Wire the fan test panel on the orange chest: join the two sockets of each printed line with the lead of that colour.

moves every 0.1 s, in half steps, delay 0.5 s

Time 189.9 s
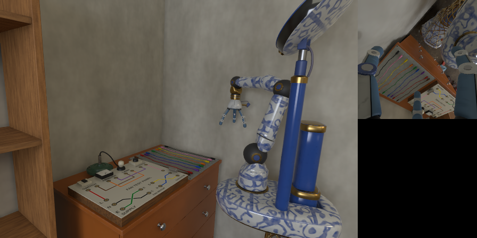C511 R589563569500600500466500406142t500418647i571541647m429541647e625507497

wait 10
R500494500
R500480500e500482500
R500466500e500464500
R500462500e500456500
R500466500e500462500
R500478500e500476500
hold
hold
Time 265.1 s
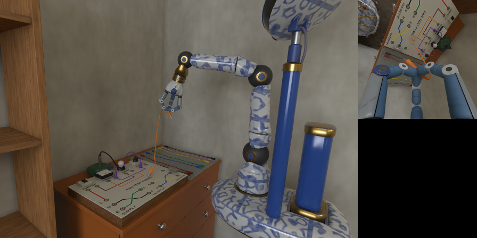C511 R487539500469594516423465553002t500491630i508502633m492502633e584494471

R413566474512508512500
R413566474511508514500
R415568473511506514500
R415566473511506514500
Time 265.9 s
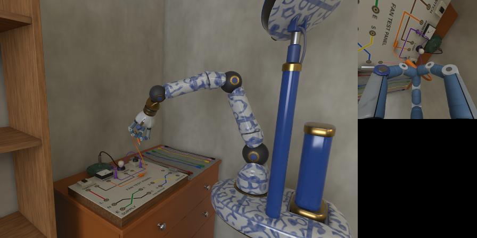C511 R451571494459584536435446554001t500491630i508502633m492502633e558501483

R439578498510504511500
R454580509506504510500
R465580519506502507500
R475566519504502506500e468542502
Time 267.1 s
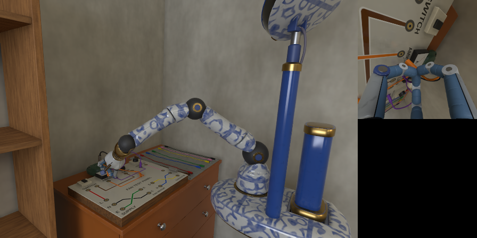C511 R417611492450569552451428550001t500491630i508502633m492502633e519531476

R498512510499500502500
R500508509
R501508503
hold
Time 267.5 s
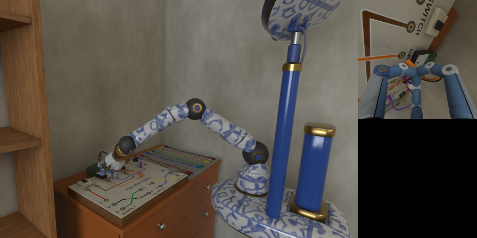C511 R417612492450569552451428549001t500491630i508502633m492502633e519532476

hold
hold
hold
hold
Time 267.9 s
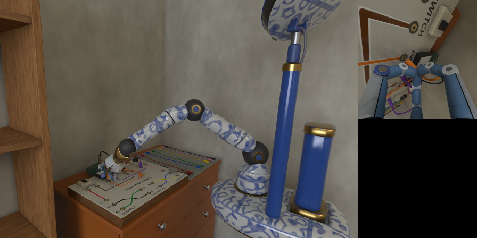C511 R417615493449569552452428550001t500491630i508502633m492502633e518533476

hold
hold
hold
hold
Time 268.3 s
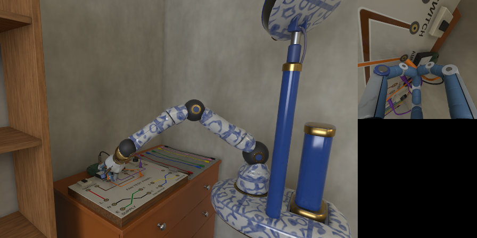C511 R417615493449569552452428550001t500491630i508502633m492502633e518533476

R504502495t500504498i486495490m514495490
R507504490501498498500t500506497i484494488m516494488
R506510492t500506496i484493487m516493487
R502518496t500506496i483493487
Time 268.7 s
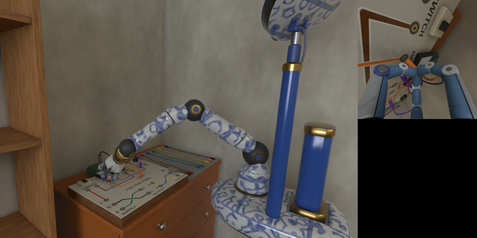C511 R417615493449569552452428550001t500491630i508502633m492502633e518533476

R501522498
R503524499
hold
R500514500
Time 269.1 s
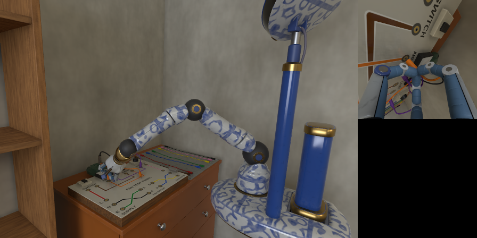C511 R418616492449569552451428549001t500492630i508502633m492502633e518532476

hold
hold
R499506502
R501498503t500501499i490495492m510496492
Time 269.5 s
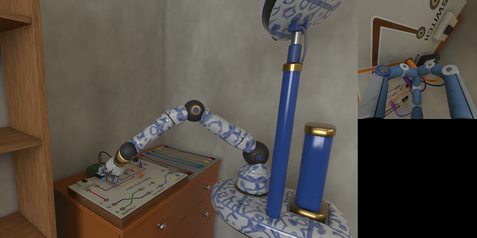C511 R418618492449569552451427549001t500493630i508503633m492503633e517533475

R503492499t500495502i500501497m500501497
R507486494t500491503i506506499m494506499
R516476485i507507499m493507499
R522464482498500499500m494505501
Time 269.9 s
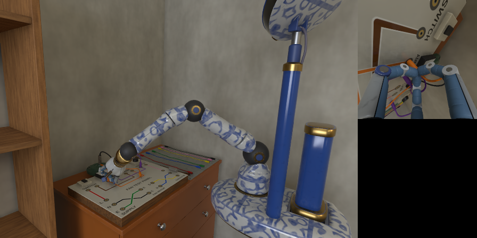C511 R418618491449569552451427549001t500493630i508503633m492503634e517534475

R529448490492502494500i503502501m497502501
R534434503485502490500
R534434516478504485500
R531444528474504481500i499500500
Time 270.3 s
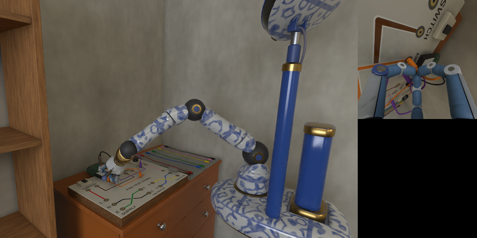C511 R419616491450569552451428549009t500486632i511506632m490506632e518532475

R527460533469506481500
R525476532468510483500
R522494528470512484500
R520506527472512484500
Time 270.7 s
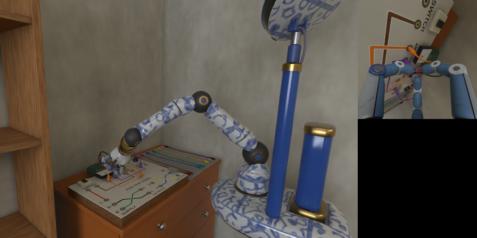C511 R426604489453575546448434555018t500483633i515509633m485509633e525523477

R521510526472512484500
R521512526473514483500
R521514526473514483500e490530544
R519514525473514483500
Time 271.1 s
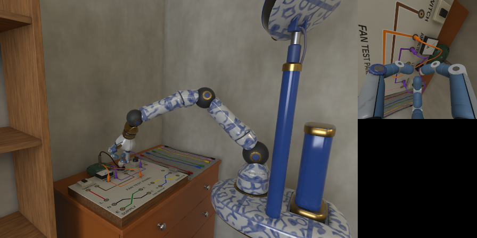C511 R432597495466589530445455570018t500483633i514509633m485509633e530520488

R520512527474514481500
R521514526476514480500
R524522529476514480500
R529532532476514480500
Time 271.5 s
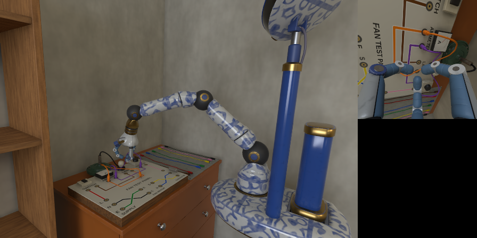C511 R438600500480597513448478583018t500483633i514509633m485509633e530523496

R533544538480512482500
R535550539484510483500
R527542531488508488500
R519530520493504492500
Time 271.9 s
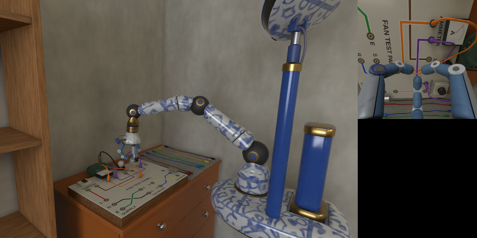C511 R443604505494600495456502590018t500483633i514509633m485509633e527531504

R511514510
R504504502
R500500500500500500500
hold
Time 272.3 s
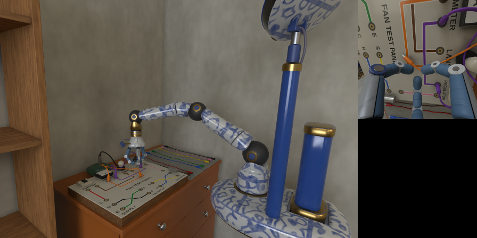C511 R450613513506598481465520592018t500483633i514509633m485509633e525539512

R501500498
R501504494495500497500
R503510488488500497500
R504518482483500494500
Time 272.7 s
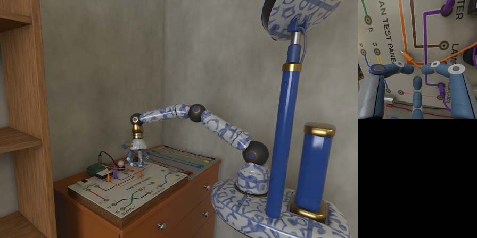C511 R452616514508597478467523591018t500483633i514509633m485509633e526542514

R509524477477498491500
R505530480479498492500
R503532488486500496500
R503528495494500499500
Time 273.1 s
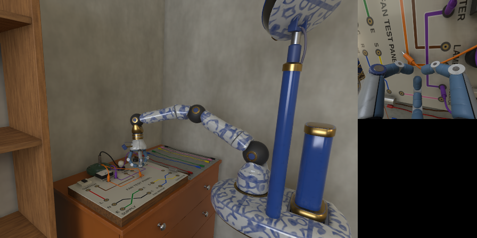C511 R452617513509596475467526591018t500483633i514509633m485509633e525543515

R503522499
hold
R499512502t500503501i496497500
hold
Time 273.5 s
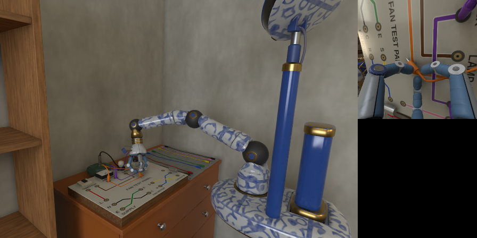C511 R453622509515591462468541586018t500483633i514509633m485509633e523550516

Ri496497500
Ri495497500
hold
Rt500498502i495498500
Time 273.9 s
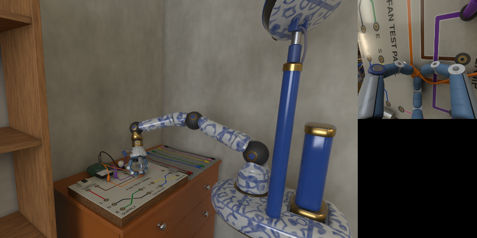C511 R454625508514591460468542585018t500483631i514508633m485508632e522552517

Rt500499501i499500499m501499500
Rt500501500i497498497m503498498
Rt500503500i495498496m505498498
Rm505498498
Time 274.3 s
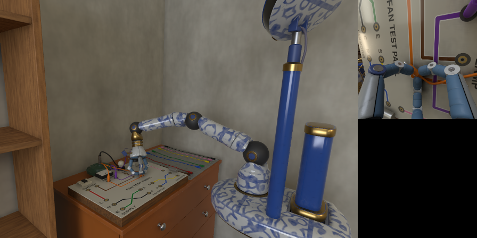C511 R454625508514591460468542585013t500483631i509505633m485509632e522552517

Rt500504500i494497496m505498497
Rt500504500i493497495m506497497
hold
hold
R500484500
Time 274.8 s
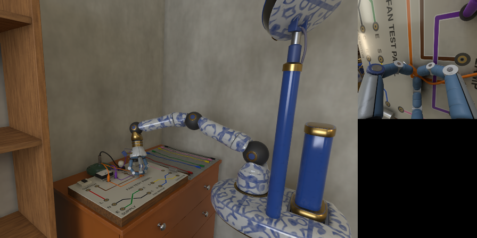C511 R454625508514591460468542585013t500482630i508504633m486507632e522552517

R496458503504500502500
R490440511514496509500t500502501i491497494m508498496
R485438517524494516500m507498497e516450490
R482440520527492517500e519446487
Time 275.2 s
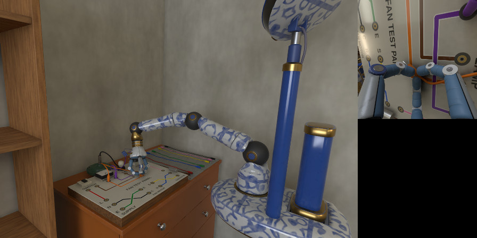C511 R454625509514591460468542585009t500486628i508503633m486506631e522552517

R480446524529490518500t500502499i492497495e516448481
R477456525532490517500
R475464528532492517500t500502499m507498496
R474476532530492516500
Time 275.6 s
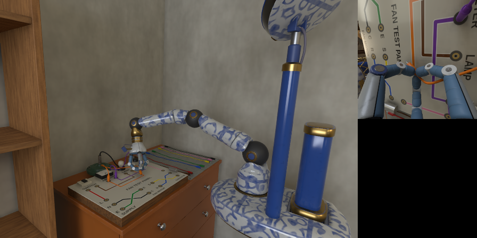C511 R453618510512593465466537586006t500487630i506502631m488505631e523548516

R472484535532490517500t500502500
R469490536533490515500
R470490535533490515500
R474494532533492515500t500502499i491497494
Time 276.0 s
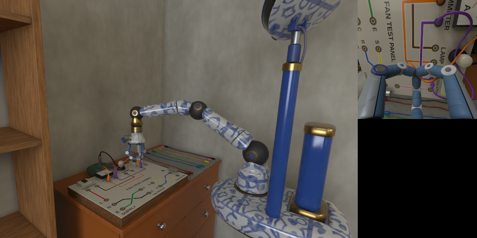C511 R448606516501599487457512589005t500488630i506502632m488505631e527537512

R480496524533494515500
R488500512534496516500m508497496
R496506498533496518500
R509512486531498519500
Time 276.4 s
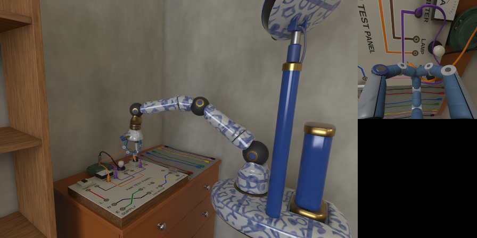C511 R441602524489599510451486586004t500488630i506502632m488505631e528532508

R517518477531500519500t500502500e518462453
R520524472530500521500i491497494
R517532473526500519500
R513536482518500513500t500502499
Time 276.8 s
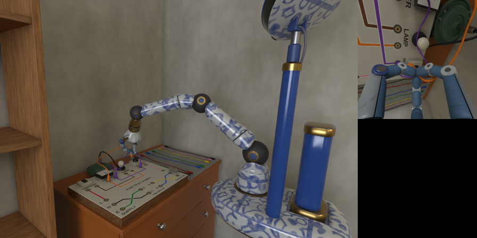C511 R436601530477592533450460577004t500489630i506502633m488505632e529526502

R506536492510500507500m509498495
R504522497
R501508498
hold
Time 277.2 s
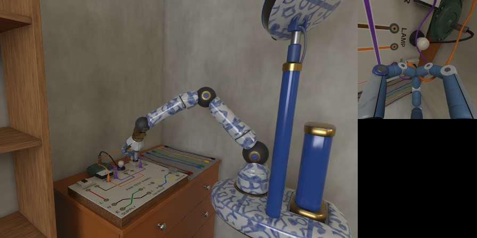C511 R438605526464577553457436564003t500489630i506501633m488504632e532518492

hold
hold
R500500496491500500500
R499502493483498503500
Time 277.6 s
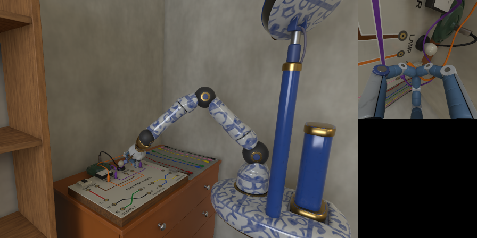C511 R440611524459569559461428557003t500490630i506501633m489504632e530519486

R500502491480498504500
R500504491481498502500
R499508493487498500500
R499510497491500500500
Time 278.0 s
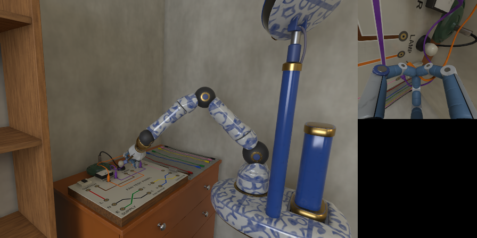C511 R440611524460570559461429558003t500490630i506501633m489504632e530519486

R500512504
R501512512
R502510510
R500508504
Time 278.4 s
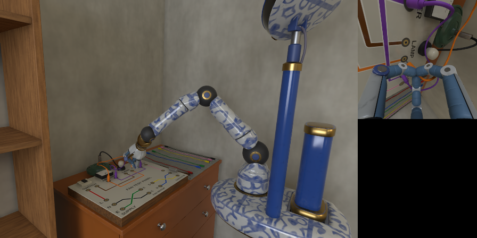C511 R440612522457576548462436567003t500490630i506501633m489504632e532518490

R500504500
hold
hold
R500500500504500502500t500503498i489496492m510497494
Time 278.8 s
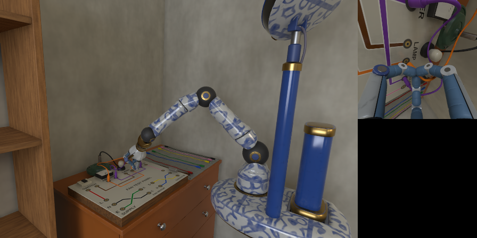C511 R440615523457578546462438569003t500490630i506501633m489504632e532519491

R501502498508500502500t500506496i485493488m514495490
R499510497t500507496
R500516500
R499520502m514495490
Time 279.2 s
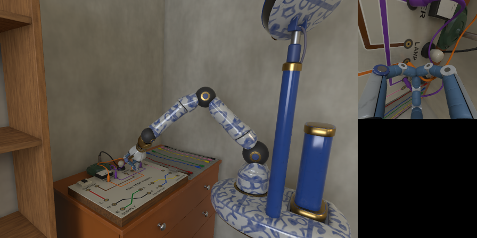C511 R440616523457578546462438568003t500490630i506501633m489504632e532519492

R500522500i484493488
hold
hold
Rm515493490
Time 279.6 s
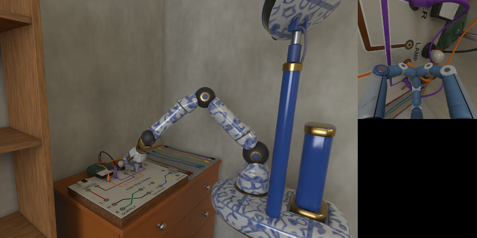C511 R440617523457576549462435566002t500490630i506501633m489504632e531519490

R499512502
hold
R499504502t500503498i490495491m511496493
R499496502t500497501i501501497m503500498
R503492499t500493502i508506499m497504500
R505484494t500493502i509507500
R512474484i509507501m496505501
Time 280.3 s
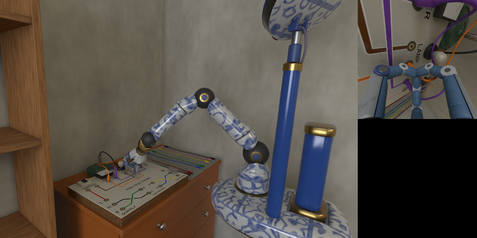C511 R440618523457575549462435566002t500491630i506502633m489505632e530520489

R519462478t500498501i504503501m498502501
R532444466i501500500
R540428462498500499500
R543436474492500489500
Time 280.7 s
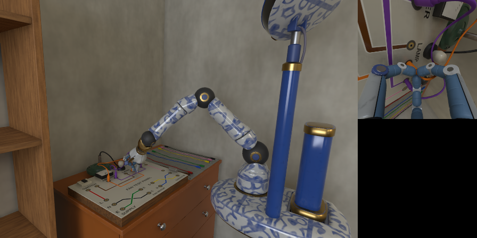C511 R440617522457576549462435566009t500486631i509505631m488506632e530520489

R542454491483502481500
R537472506476500475500
R535484515473500474500
R532488517473500474500
